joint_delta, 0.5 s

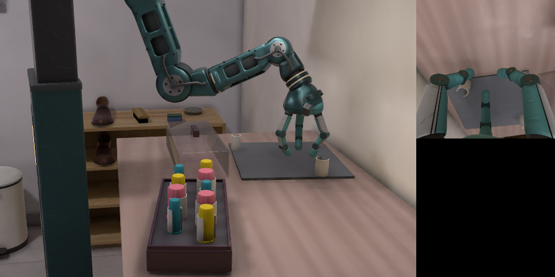R joints 25 12 104 -19 -80 -154, 441 -207 879, -1 0 -100, -59 81 0, 50, tips 0 -33 153, 29 17 153, -28 16 152. Torso joints 722. Base. Camera -190 -1309 1279, 32 90 -29, 94 -33 1

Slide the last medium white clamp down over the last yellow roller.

R428591313509600509499i500500500m500500500 B500500500
